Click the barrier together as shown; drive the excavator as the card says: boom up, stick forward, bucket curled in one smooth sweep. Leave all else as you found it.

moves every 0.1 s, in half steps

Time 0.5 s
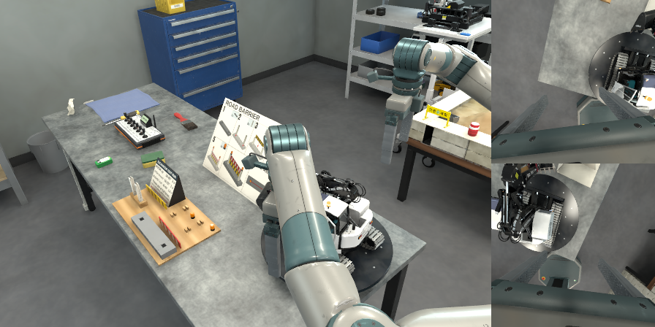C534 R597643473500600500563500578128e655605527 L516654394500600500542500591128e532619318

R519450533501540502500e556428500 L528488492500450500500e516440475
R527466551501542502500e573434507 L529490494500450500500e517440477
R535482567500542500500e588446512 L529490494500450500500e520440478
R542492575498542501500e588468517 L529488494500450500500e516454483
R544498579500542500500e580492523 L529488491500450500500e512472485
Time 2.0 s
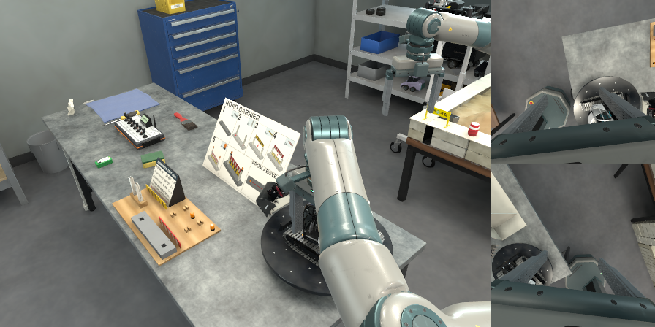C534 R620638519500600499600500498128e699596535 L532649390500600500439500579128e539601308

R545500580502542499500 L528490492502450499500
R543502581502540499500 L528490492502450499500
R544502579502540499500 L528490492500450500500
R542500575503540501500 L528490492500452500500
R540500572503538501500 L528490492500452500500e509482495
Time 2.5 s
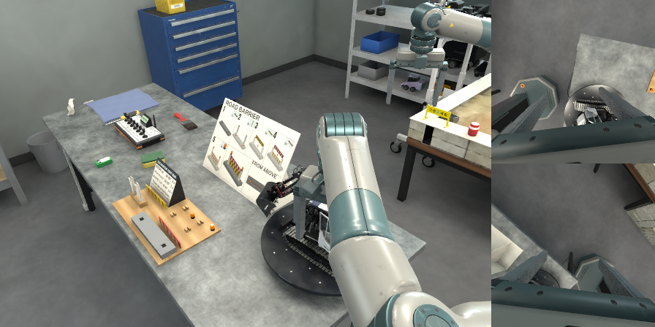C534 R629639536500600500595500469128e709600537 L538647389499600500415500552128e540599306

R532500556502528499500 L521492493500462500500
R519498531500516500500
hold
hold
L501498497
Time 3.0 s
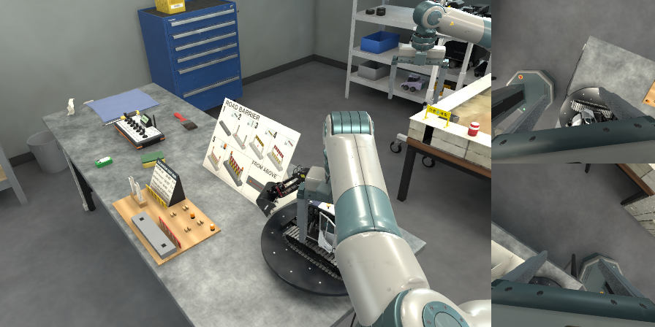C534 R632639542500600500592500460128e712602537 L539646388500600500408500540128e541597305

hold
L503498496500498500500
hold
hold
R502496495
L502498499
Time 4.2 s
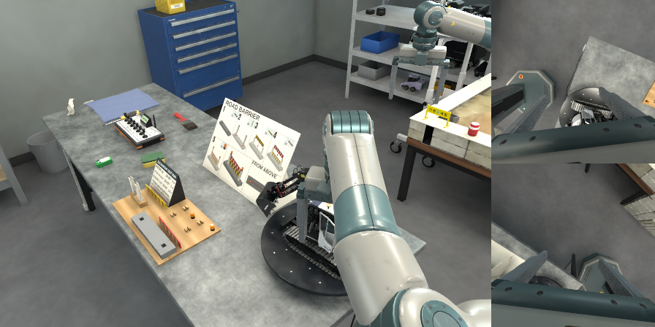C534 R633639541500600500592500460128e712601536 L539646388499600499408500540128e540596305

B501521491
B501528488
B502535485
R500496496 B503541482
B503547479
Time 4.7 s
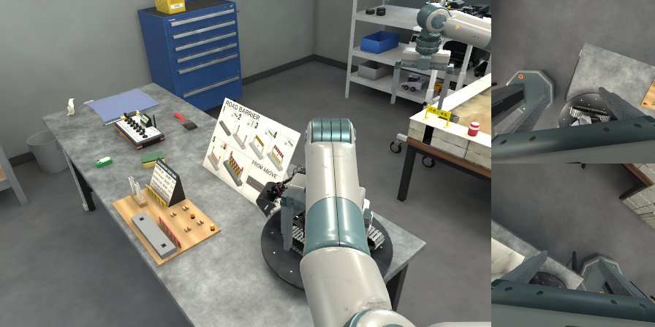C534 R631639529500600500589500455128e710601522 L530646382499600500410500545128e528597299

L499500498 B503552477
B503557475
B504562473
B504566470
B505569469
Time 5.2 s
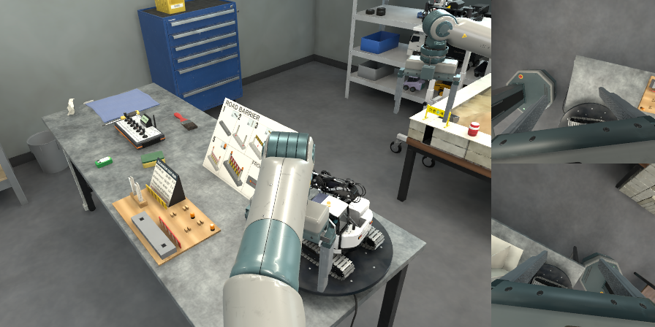C534 R626639509500600500585500447128e705601496 L512646372500600500415500553128e503596291

B505572468
B505574467
B505576466
B505577466
B506577466
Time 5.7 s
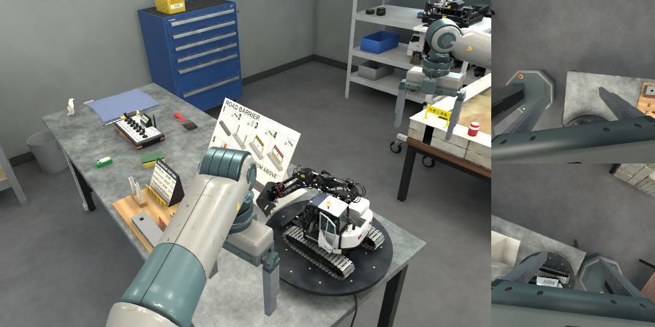C534 R618639485500600500578500437128e695602463 L488646363500600500422500563128e470596283

B506576466
B505575467
B505574468
B505571468
B505568469
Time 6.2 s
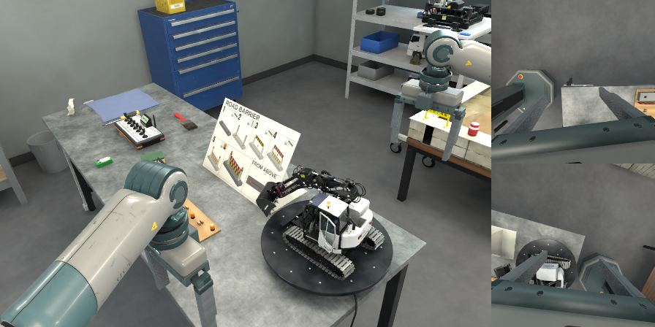C534 R607638462500600500570500428128e681602431 L464646356500600500430500571128e437596279

B504564472
B504560474
B503555476
B503550478
B502544480
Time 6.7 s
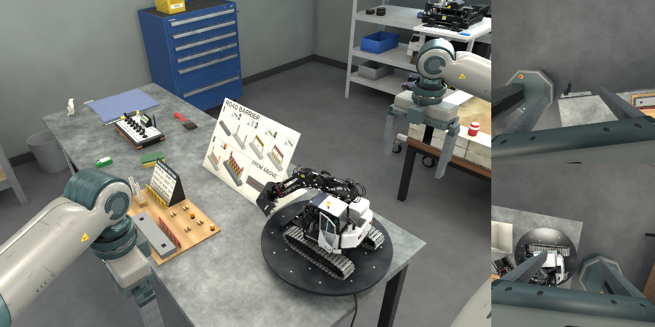C534 R597638446500600500563500422128e667602408 L445646353500600500437500577128e410596279

B502538483
B502531486
B502525489
B501518492
B500511495
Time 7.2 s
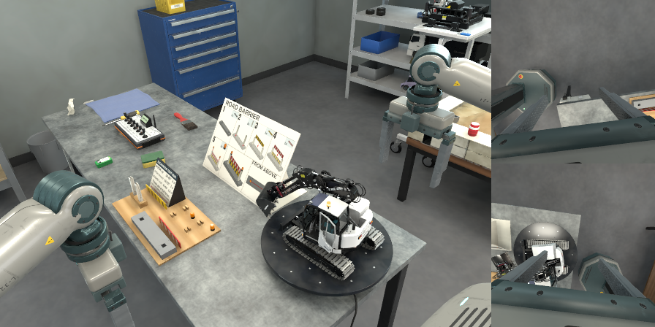C534 R592639439500600500560500420128e660602396 L436647352500600500440500580128e396596280

hold
B500505496
B501511491
B502519483
B504526477
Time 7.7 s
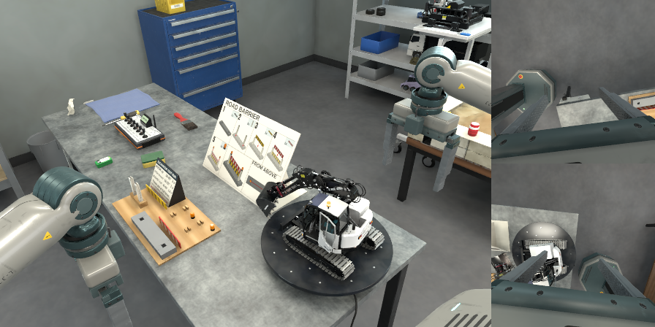C534 R593639436500600500557500418128e659602391 L434646355499600500443500582128e392596282

B505533471
B505540465
B506546460
B507552455
B509557450
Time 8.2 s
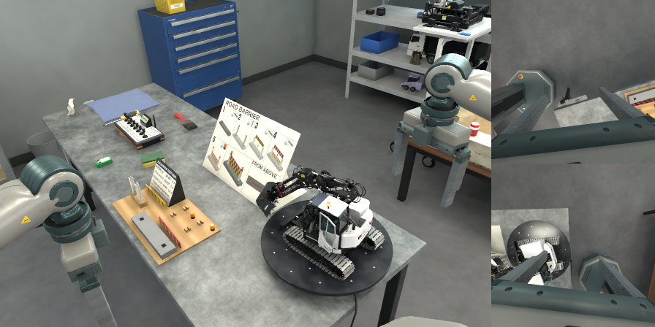C534 R594639422500600500545500411128e653601371 L425646364499600500455500589128e375596297

B510562445
B511566442
B511569439
B511571437
B512573435
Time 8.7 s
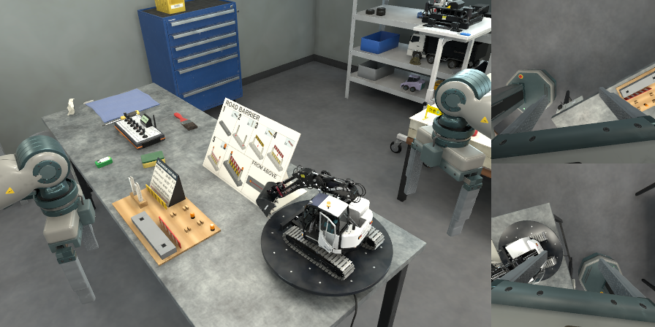C534 R591639401500600500525500403128e638602339 L414646380499600500475500597128e351596325

B512575434
B513576433
B512576433
B512575434
B512573435
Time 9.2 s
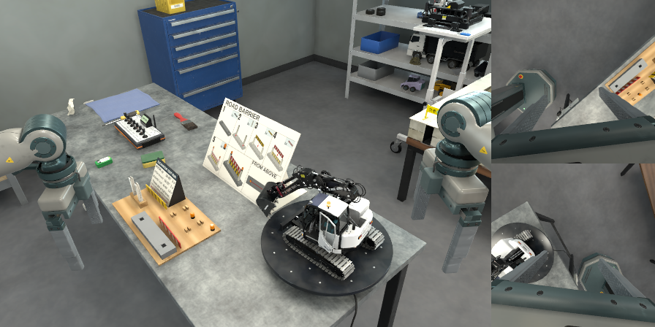C534 R583639380500600500501500400128e614602308 L405646401500600500498500600128e332597362

B512570437
B511567440
B510564444
B509560448
B508555452
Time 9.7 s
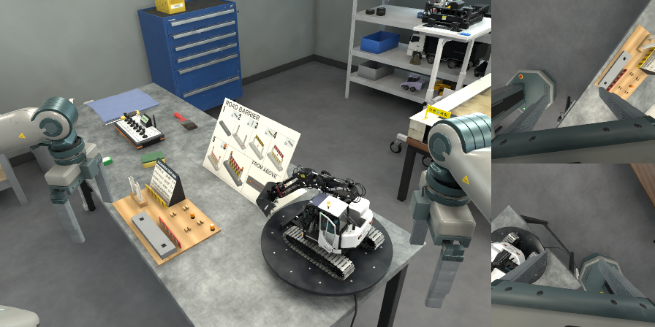C534 R572639363500600500481500402128e588602286 L403646420500600500519500598128e323596398

B507549457
B506543462
B505536467
B504530473
B503523480
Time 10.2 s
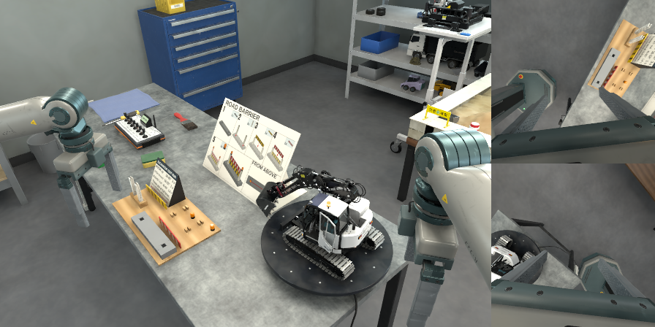C534 R565639354500600500469500405128e569602275 L403646432500600500530500595128e321596421

B502516487
B501508493
B500503497
B501504498
B502508498
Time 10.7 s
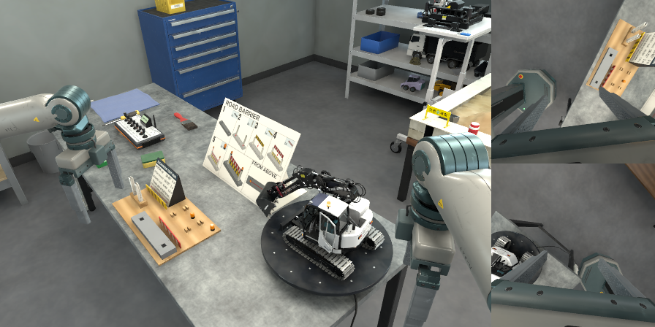C534 R563639353500600500467500406128e565602273 L404646433499600501532500595128e321596426

B503513496
L495502503499500498500 B504518495
L496500500 B505522494
B506526493
B507530491
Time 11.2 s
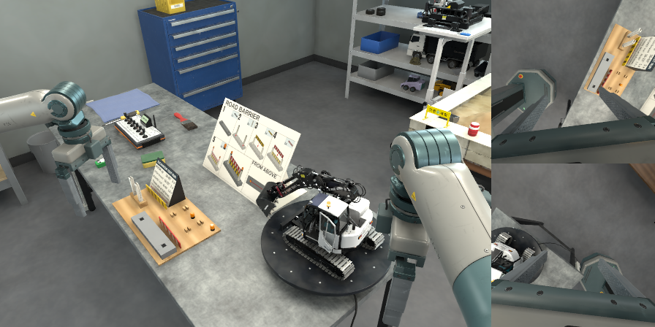C534 R556639357500600500465500406128e557601277 L398646441500600500534500594128e316597434

B508534489
B509538488
B510542488
B511546487
B512549485
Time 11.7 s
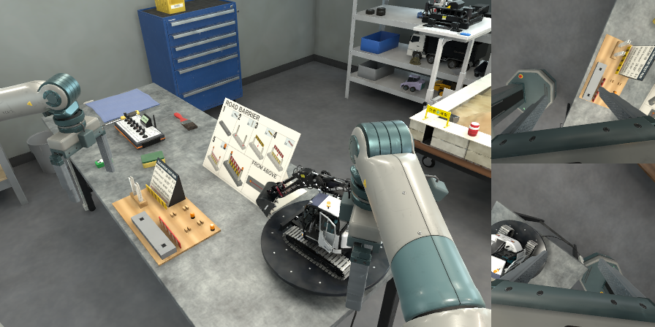C534 R543639365500600500461500408128e542602284 L389646456500600500538500592128e307597451

B513553484
B513556483
B514559482
B515561481
B516564481
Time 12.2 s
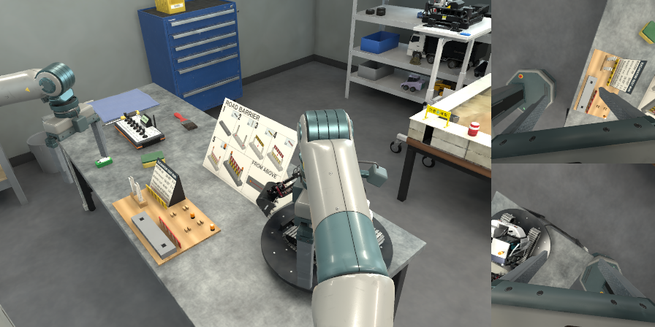C534 R526639377500600500455500410128e519602296 L378646477500600500544500590128e296597477

B516567480
B517569479
B517571479
B518572478
B518574478
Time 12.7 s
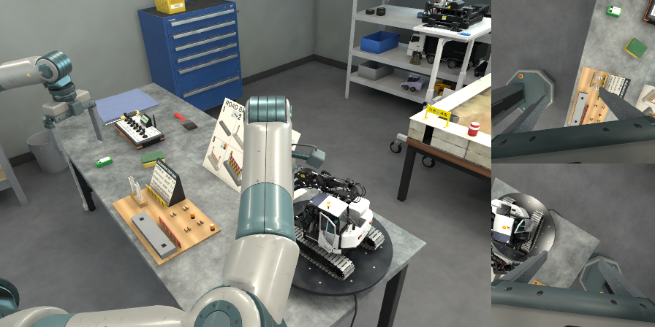C534 R505639393500600500449500414128e493602313 L365646504500600500551500586128e283597510

B519575477
B519577477
B519577476
B519578477
B519578477
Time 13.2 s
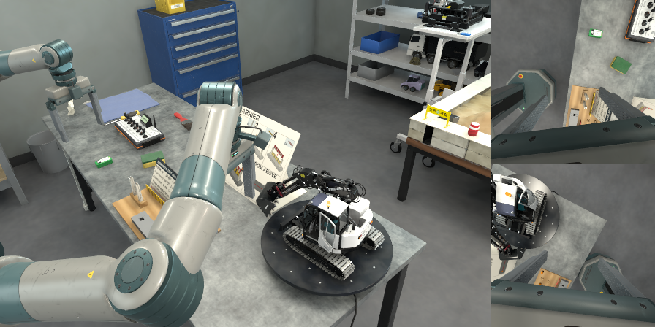C534 R484639412500600500442500419128e466602333 L354646535500600500558500582128e273597547

B519578477
B519578476
B519577476
B519576477
B519575478
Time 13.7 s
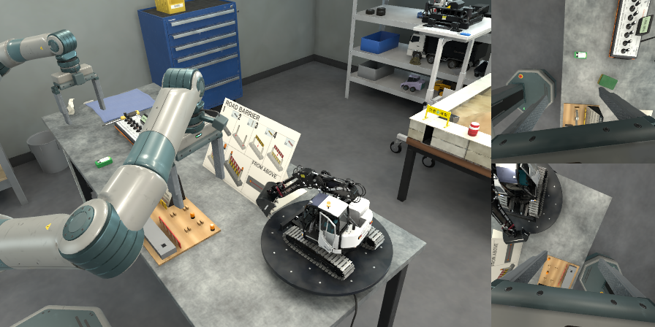C534 R464639434500600500435500424128e440602356 L345646567500600500565500576128e266597586

B519575478
B518573478
B517571478
B517569479
B517567480
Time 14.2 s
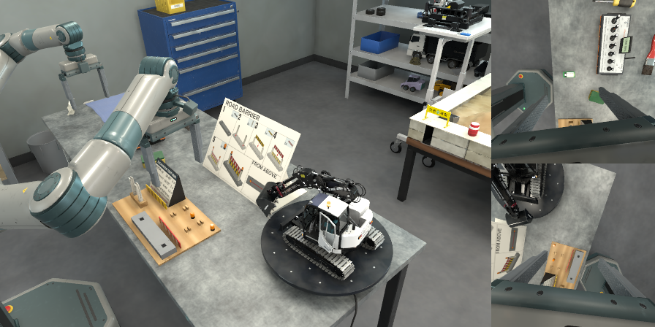C534 R448639454500600500430500429128e417602380 L339646596500600500570500571128e262597622

B516565481
B515562481
B514559482
B514556483
B513553484
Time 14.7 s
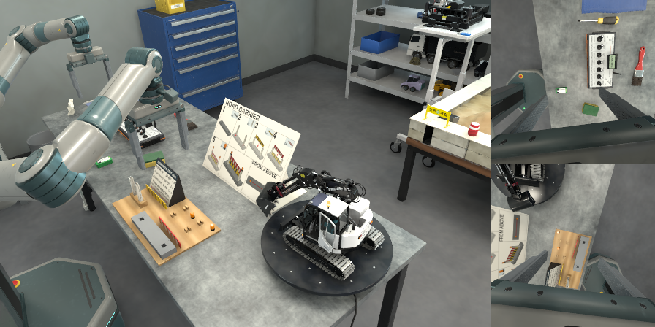C534 R436639473500600500425500434128e400602401 L336646622500600500575500566128e260597653

B512550485
B511546486
B510542487
B509539488
B508535490
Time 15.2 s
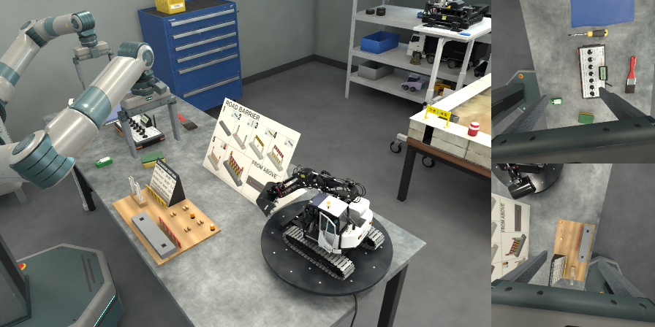C534 R428639487500600500422500437128e388602417 L335646640500600500578500563128e261597676

B507531491
B506526492
B505522493
B504518494
B503514496
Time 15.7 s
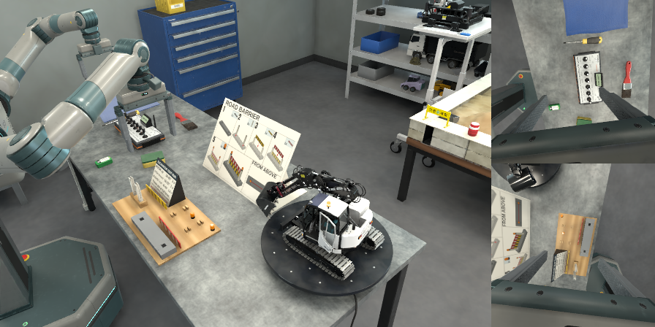C534 R423639494500600500420500439128e381601427 L335647650500600500579500561128e262597689

B502509497
B502505499
hold
hold
hold
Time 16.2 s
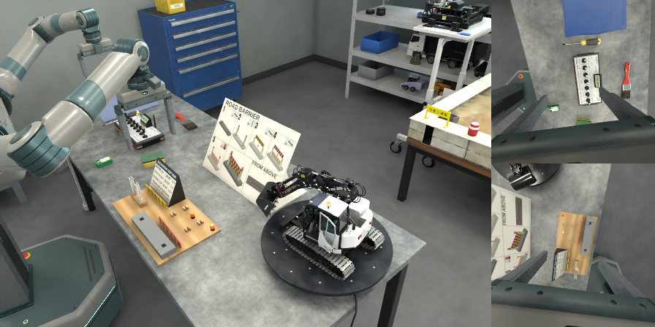C534 R423639496500600500420500440128e380602429 L335646652500600500580500561128e262597691

hold
hold
R495498503500500500460
R474498516500500500460
R449498531500500500460
R420498549500498500460
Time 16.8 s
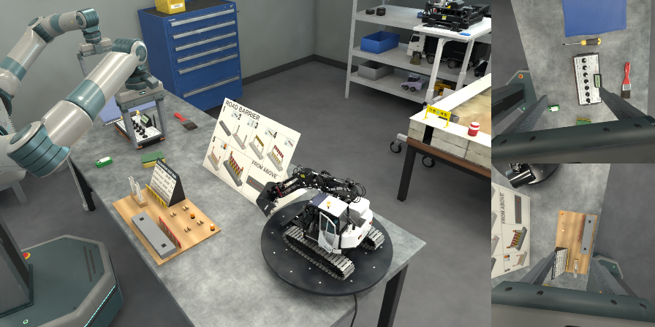C534 R420639498500600500420500440077e380601429 L335646651500600500580500561128e262597691

R401498561500498500460
R391500568500498500485e503476519
R391510568e505476522
R415544554e507494514
R445584533e511522503
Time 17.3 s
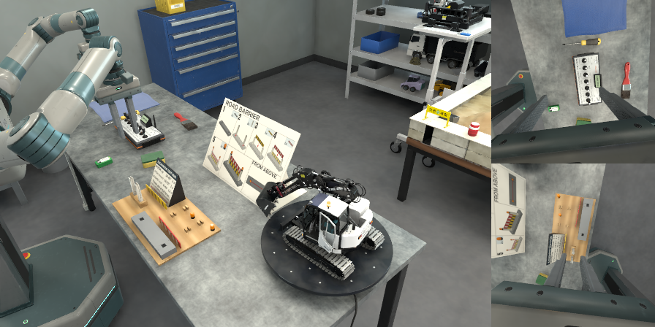C534 R400641511501600500421501439034e381597432 L335646652500600500580500561128e262597691

R473616514e511542492
R490630503
R496632500
R497630499
R497630499
